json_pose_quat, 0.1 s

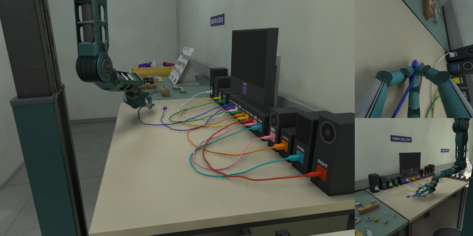R 271 345 892, 60 64 -47, 79 -42 44, 1, tips 0 -9 153, 9 5 154, -6 4 152. Base. Camera 84 -891 1210, 25 92 -30, 96 -27 -3
{"arm": {"position": [0.271, 0.345, 0.892], "rotation": [0.076, -0.671, -0.534, -0.508], "gripper": 0.001, "thumb": [0.000, -0.009, 0.153], "index": [0.009, 0.005, 0.154], "middle": [-0.006, 0.004, 0.152]}, "base": [0.000, 0.000, 0.000]}

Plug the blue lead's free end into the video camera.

{"arm": {"position": [0.271, 0.345, 0.910], "gripper": 0.000, "thumb": [0.000, -0.003, 0.150], "index": [-0.002, -0.002, 0.147], "middle": [-0.005, 0.003, 0.151]}}
